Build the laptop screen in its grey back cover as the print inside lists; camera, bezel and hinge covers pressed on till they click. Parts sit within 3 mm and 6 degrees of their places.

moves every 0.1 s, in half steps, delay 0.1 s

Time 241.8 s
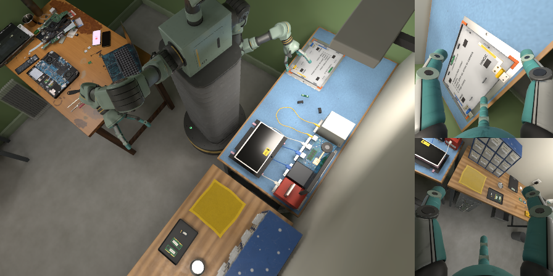C571 R396731333553563443431492428142t500418647i571541647m429541647e419657343 L606826481552576461417534456142t500580647i569460647m431460648e511807498

Lt500501500
Lt500499500m501500500
L500496500501504499500t500487500i493504500m508505500
L500490494506508497500i490506500m510506500
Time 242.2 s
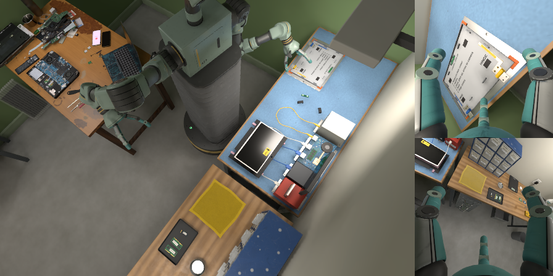C571 R396731333553563443431492428142t500418647i571541647m429541647e419657343 L606826481552576461417534456142t500581647i570459647m430459647e511807498

L502486487513514496500t500489500i491506500m509505500
L504484480519522497500t500494499i491505499m509505499
L506486473526528496500t500495500i491505500m509505500e531498507
L506488468529534496500t500495500i491505500m509505500e535496506
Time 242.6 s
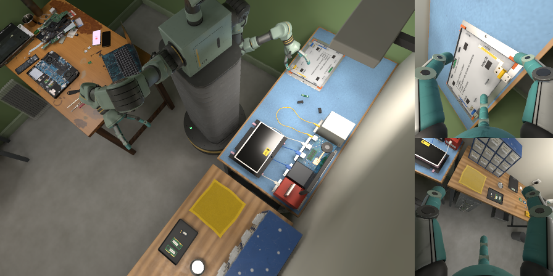C571 R396731333553563443431492428142t500418647i571541647m429541647e419657343 L606824479550578462415538464116t500566647i558467647m443467647e512807499

L508488464530538495500t500495500i490506500m510506500e539496505
L506490462532540493500t500493500i491505500m510506500
L506492462533542495500t500493500i490506500m510506500
L506494462533542495500t500492500i490506499m510506498
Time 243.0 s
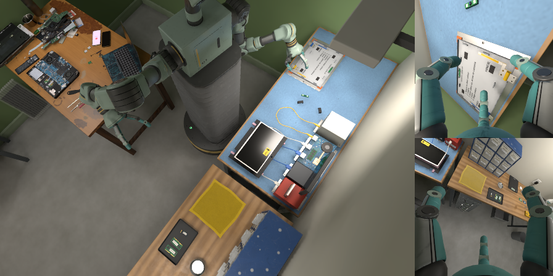C571 R397731333553563443431492428142t500418647i571541647m429541647e419657343 L607823473545582465411544487094t500559647i546473647m454474647e517806500

L506494462531544496500t500492500i490506496m510506495
L506494462530544497500t500492500i490506491m510506491
L508494461530544497500t500492500i489507487m512507488
L508496461528546499500t500488495i490506490m510506491e555490502
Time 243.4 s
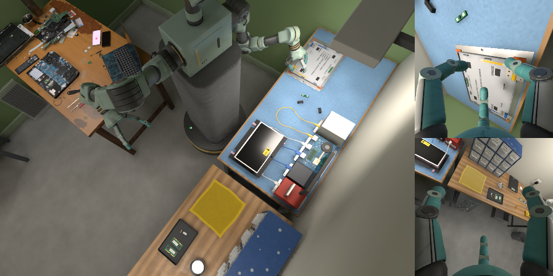C571 R397731333553563443431492428142t500418647i571541647m429541647e419657343 L608823467540587470412546515068t500549647i533481641m467481640e524805502

L508496461528546499500t500488491i490505494m509505494
L506498462527546500500t500489488i497501498m502501498
L506498462526546499500t500488490i496502499m504502499
L506498462524546500500i497502500
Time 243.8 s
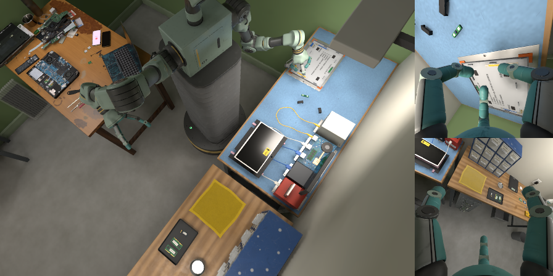C571 R397731333553563443431492428142t500418647i571541647m429541647e419657343 L609823461534591474419542542044t500535636i524486633m476486633e533803502

L506498462524548500500t500493498i497502500
L506498462525548501500t500496500i499500500m501500500
L506500462524548503500t500504503i497502499m503502499e556482485
L506500462524548503500t500504500i499500500m501500500e555482480
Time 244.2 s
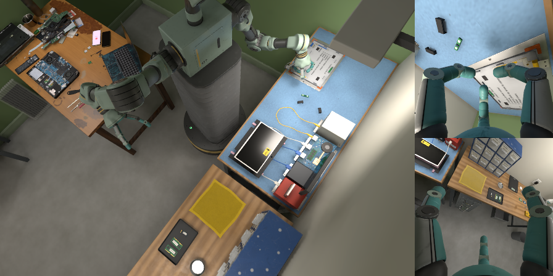C571 R397731333553563443431492428142t500418647i571541647m429541647e419657343 L610823455528594479432535565034t500526633i521487633m479487632e541800502

L506502462521548503500t500497499e552482477
L508502461521548503500i501500500e552482477
L508502461520548504500i501500500e551480476
L506504462520550504500e550480472
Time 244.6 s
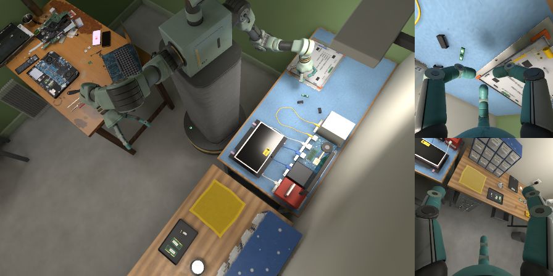C571 R397731333553563443431492428142t500418647i571541647m429541647e419657343 L611823449522596484450525583032t500525633i521488633m480488632e549798500

L506504462518550505500m499500500
L506506462517550507500
L505506461517550507500
L507508459515550508500
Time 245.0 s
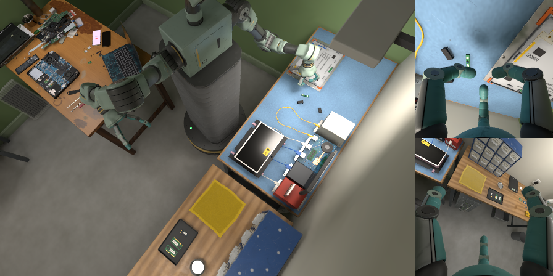C571 R397731333553563443431492428142t500418647i571541647m429541647e419657343 L612825443514598489476514596032t500524633i521488633m479488632e558794495

L507508459515550508500e538482455
L506512462514550509500e532484452
L506514462514550509500e528484448
L505518461514552509500e526484448
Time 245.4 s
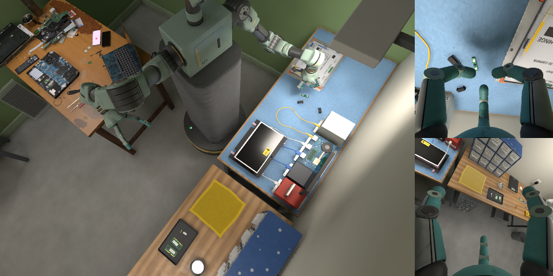C571 R397731333553563443431492428142t500418647i571541647m429541647e419657343 L613826438509599493498507600032t500524633i521488633m479488632e562792490

L505520463511548509500e521486449
L505524466511544509500
L504526472507536507500
L503528479505530506500
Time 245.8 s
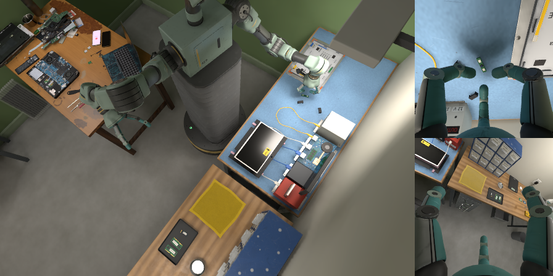C571 R397731333553563443431492428142t500418647i571541647m429541647e419657343 L614830432502600498523501597032t500524633i521488633m479488632e565790483

L502526487504520504500
L500522494
L500514497
L500508500500502500500
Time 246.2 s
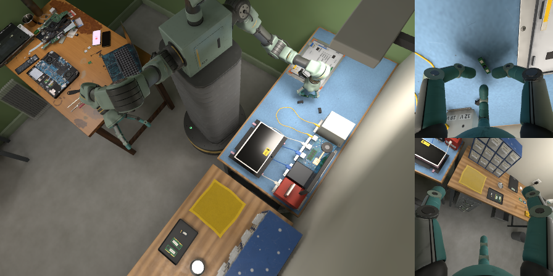C571 R397731333553563443431492428142t500418647i571541647m429541647e419657343 L614834430500600500533500594032t500524633i521488633m479488632e566789479

hold
L499500501
hold
hold
hold
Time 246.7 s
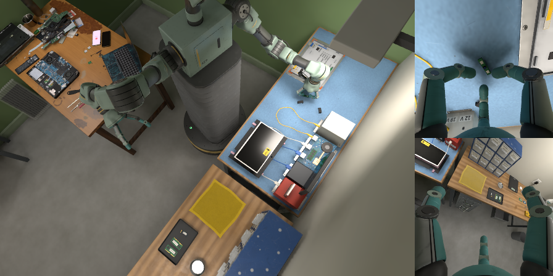C571 R397731333553563443431492428142t500418647i571541647m429541647e419657343 L614835429500600500534500594032t500524633i521488633m479488632e566789479

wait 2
L499506501
L499514501
L497528503
L497536503
L497536503
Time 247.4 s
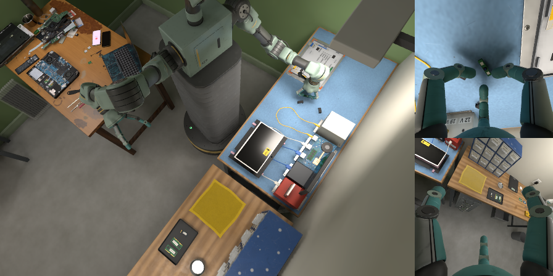C571 R397731333553563443431492428142t500418647i571541647m429541647e419657343 L614837429500600500534500594032t500524633i521488633m479488632e566790479

L499532501
L499524501
L499518501
L499512501
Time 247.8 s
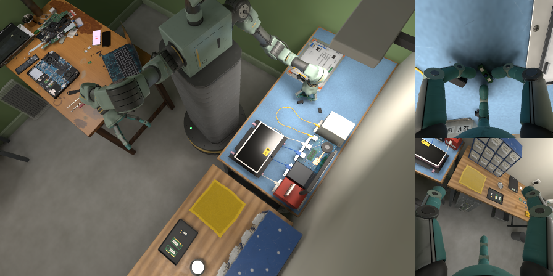C571 R397731333553563443431492428142t500418647i571541647m429541647e419657343 L614842429500600501534500594032t500524633i521488633m479488632e565790479

L499508501
hold
hold
hold
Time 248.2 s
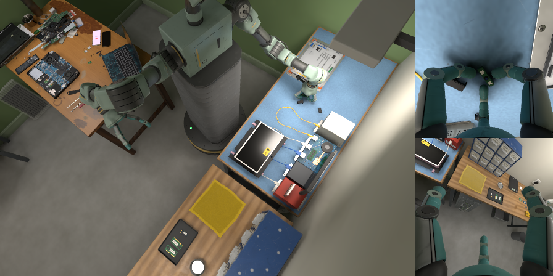C571 R396731333553563443431492428142t500418647i571541647m429541647e419657343 L614844429500600500534500594032t500524633i521488632m479488632e564791479

Lt500496500i497502500m503502500
Lt500495500i496502500m504502500
hold
Lt500497500i496502500m504502500
Lt500497500i496502500m504502500
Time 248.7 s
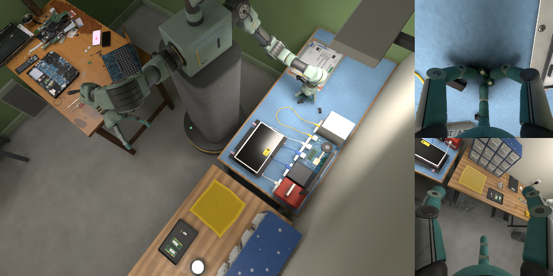C571 R396731333553563443431492428142t500418647i571541647m429541647e419657343 L614844429500600500534500594025t500520632i518490632m482489632e564791479

Lt500497500
Lt500497500i496502500m504502500
Lt500496500i496502500m504502500
Lm504502500
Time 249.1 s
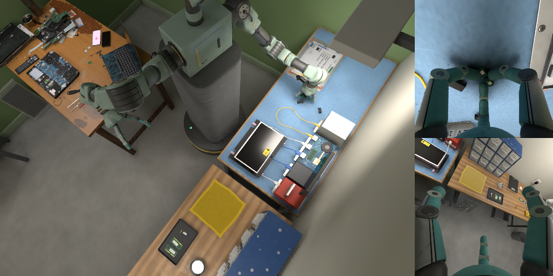C571 R396731333553563443431492428142t500418647i571541647m429541647e419657343 L614844429500600500534500594017t500517632i514492632m485491632e564791479

Lt500501500i496502500m504503500
Li496503500m504503500
Li496503500m504503500
Li496503500m504503500
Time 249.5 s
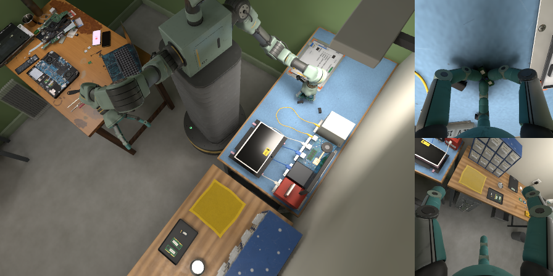C571 R396731333553563443431492428142t500418647i571541647m429541647e419657343 L614844429500600500534500594012t500517633i511494633m489493633e564791479

Li496503500m504503500
Li495503500m505503500
hold
Lt500498499i498501498m502501498
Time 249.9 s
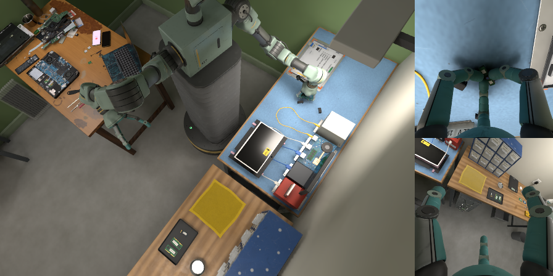C571 R396731333553563443431492428142t500418647i571541647m429541647e419657343 L614844429500600500534500594008t500518633i508495633m492495633e564791479

Lt500495498i496502496m504502496
Li496503496m504503496
Lt500495498
hold
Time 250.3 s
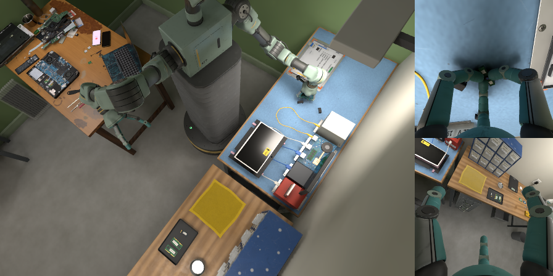C571 R397731333553563443431492428142t500418647i571541647m429541647e419657343 L614844429500600500534500594007t500517633i507495633m493495633e564791479

hold
L498496504
L498490504
L500484503
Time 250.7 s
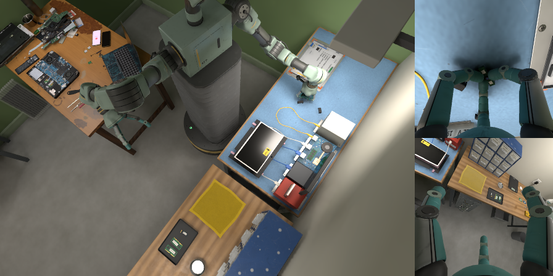C571 R397731333553563443431492428142t500418647i571541647m429541647e419657343 L614844429500600500534500594007t500517633i507495633m493495633e564791479

L500476503
L501470501
L500466503e503498495
L500462503e503498495
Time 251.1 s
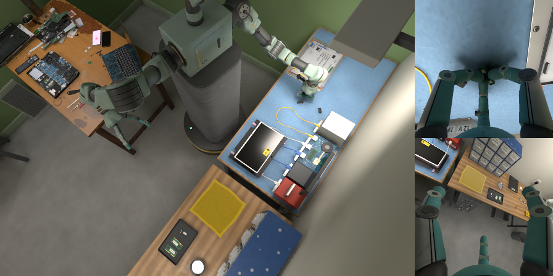C571 R397731333553563443431492428142t500418647i571541647m429541647e419657343 L614841429500600500534500594006t500517633i507495633m493495633e565790479

L499462501
L499466501
L500470500
L500478503
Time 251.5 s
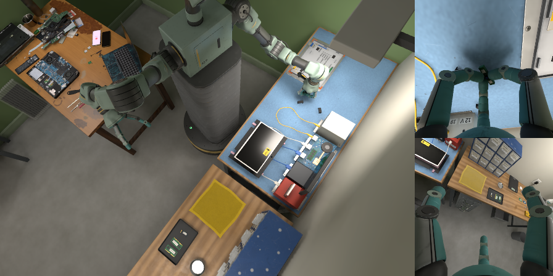C571 R397731333553563443431492428142t500418647i571541647m429541647e419657343 L614836429500600500534500594006t500517633i507495633m493495633e565790479

L500484503
hold
hold
L499496501
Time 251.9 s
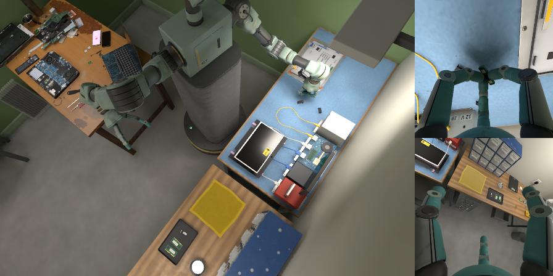C571 R397731333553563443431492428142t500418647i571541647m429541647e419657343 L614834429500600500534500594006t500517633i507495633m493495633e566790479

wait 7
L500490503499506501500
L503482506499512501500
L509478508499522501500
L515478511500532500500
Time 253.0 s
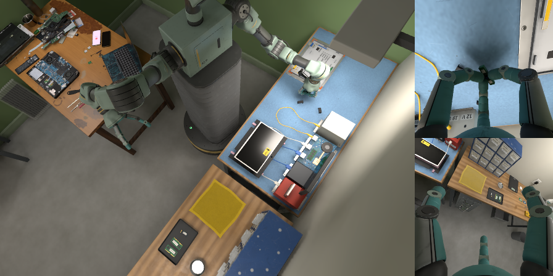C571 R397731333553563443431492428142t500418647i571541647m429541647e419657343 L614833429499600500535500594006t500517633i507495633m493495633e566789479

L519480512500542500500
L523482517500548500500
L523486517499552501500e518484502
L523488517500554503500e517486501
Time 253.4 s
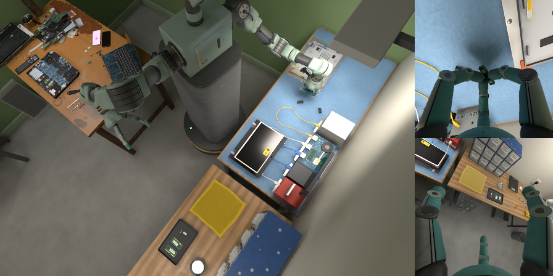C571 R397731333553563443431492428142t500418647i571541647m429541647e419657343 L616830431499600500552500585006t500517633i507495633m493495633e569787481

L523490517500554503500e516486499
L523490517501554501500
L523492517500554500500
L525492516500554500500
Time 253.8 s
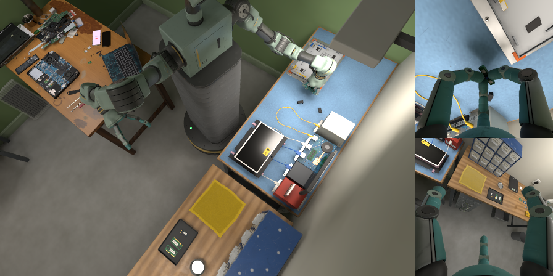C571 R397731333553563443431492428142t500418647i571541647m429541647e419657343 L620829433498600500573501568006t500517633i507495633m493495633e572785481

L526494517499554501500
L526494517499556501500
L523496517499556501500
L523496517499554501500
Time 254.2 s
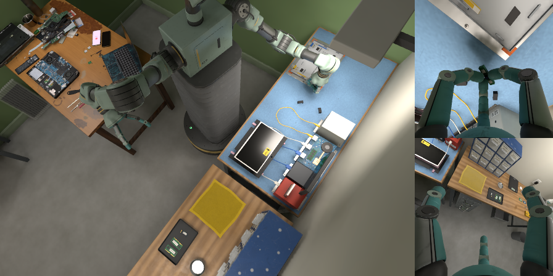C571 R397731333553563443431492428142t500418647i571541647m429541647e419657343 L624829435498600501589502545006t500517633i507495633m493495633e574782482

L523496517499554501500
L523496517499554501500e513486494
L523498517499554501500
L523498517499554501500
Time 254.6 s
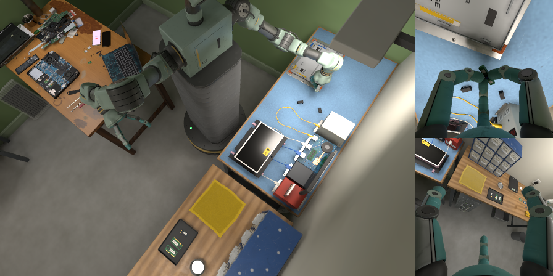C571 R397731333553563443431492428142t500418647i571541647m429541647e419657343 L627828438497600501598503518006t500517633i507495633m493495633e577780483

L523498517499554501500
L525498516499554501500
L525500516499556501500
L525502516499556501500
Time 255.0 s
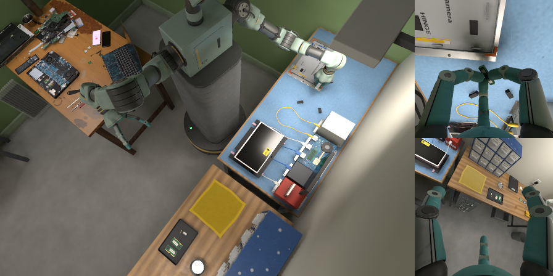C571 R397731333553563443431492428142t500418647i571541647m429541647e419657343 L631829440496600501599504490006t500517633i507495633m493495633e578778483

L523504517500556503500
L523502517499554501500
L522502515499550501500
L518504514499544501500
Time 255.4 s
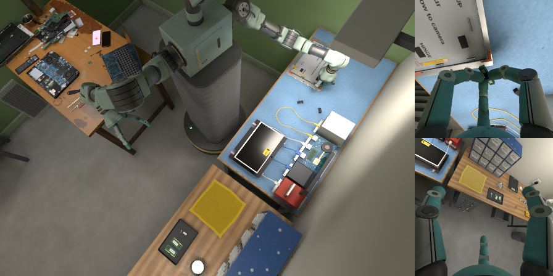C571 R397731333553563443431492428142t500418647i571541647m429541647e419657343 L635829442496600502592505462006t500517633i507495633m493495633e581775483

L513506512499536501500
L511506509499528501500
L507506507
L504506504500512500500
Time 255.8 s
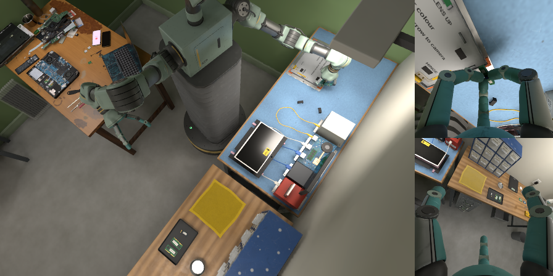C571 R397731333553563443431492428142t500418647i571541647m429541647e419657343 L638831444495600502583505444006t500517633i507495633m493495633e582773483

L501502504500506500500
L500500503
L499498501
hold
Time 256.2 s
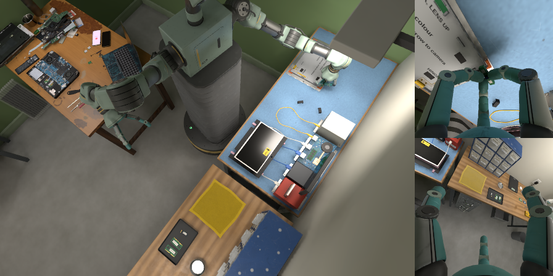C571 R397731333553563443431492428142t500418647i571541647m429541647e419657343 L638832444495600502580505440006t500517633i507495633m493495633e583773482

hold
B499504500
B495515500
B491530500
B486544499
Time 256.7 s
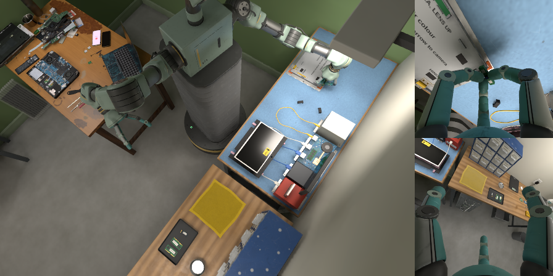C571 R397732334553563443431493428142t500418647i571541647m429541647e420657345 L640831446495600503580505440006t500517633i507495633m493495633e584773484

B483553499
B482556499
B484552500
B487542500
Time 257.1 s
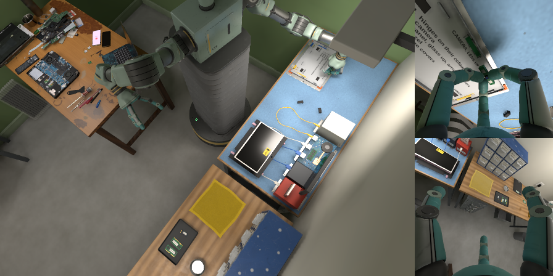C571 R411730356553562442431492428142t500418647i571541647m429541647e431656363 L653832466495600502580505440006t500517633i507495633m493495633e595773501

B491528500
hold
hold
hold
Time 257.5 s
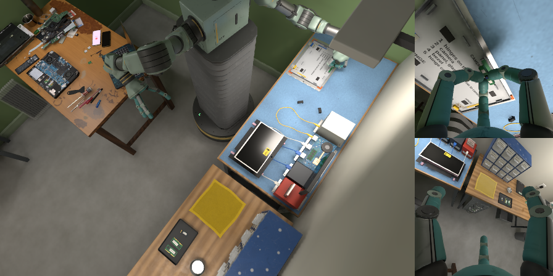C571 R416730364553563443431492428142t500418647i571541647m429541647e438658372 L658832474495600502579505439006t500517633i507495633m493495633e602773512

hold
hold
hold
hold
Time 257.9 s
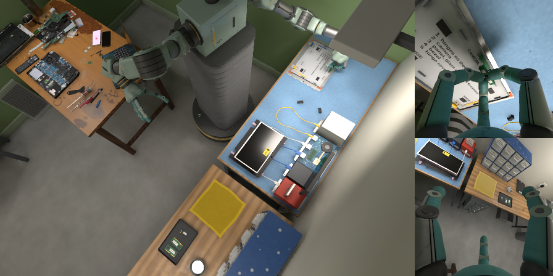C571 R415731362553563443431492428142t500418647i571541647m429541647e437657372 L657831473495600502579505439006t500517633i507495633m493495633e602773511

hold
hold
hold
hold
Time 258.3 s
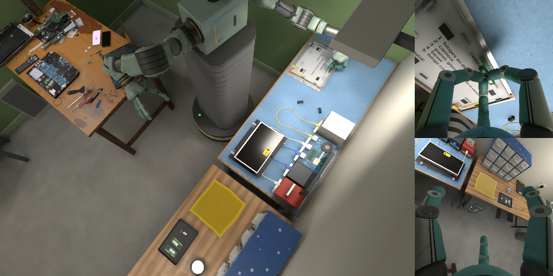C571 R416731363553563443431492428142t500418647i571541647m429541647e438657373 L658832474495600502579505439006t500517633i507495633m493495633e602773512

hold
hold
L498500504
L497510503
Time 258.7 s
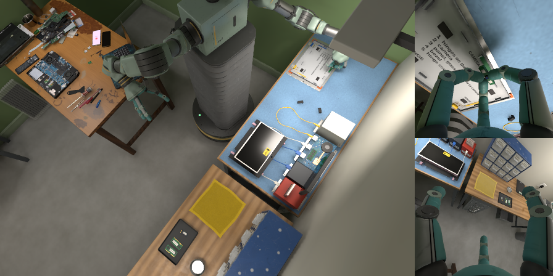C571 R415731363553563443431492428142t500418647i571541647m429541647e438657373 L657832473495600502579505439006t500517633i507495633m493495633e602773512

L494522503
L493528504
L493524504
L496516504
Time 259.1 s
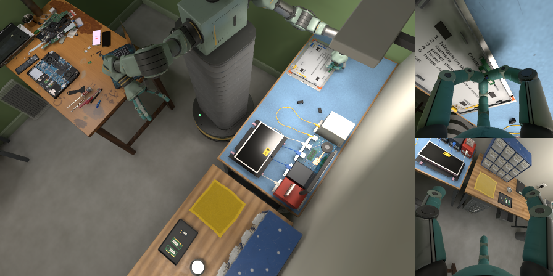C571 R415731363553563443431492428142t500418647i571541647m429541647e438657373 L657835474495600502579505440006t500517633i507495633m493495633e601774511

hold
L497502503
hold
hold
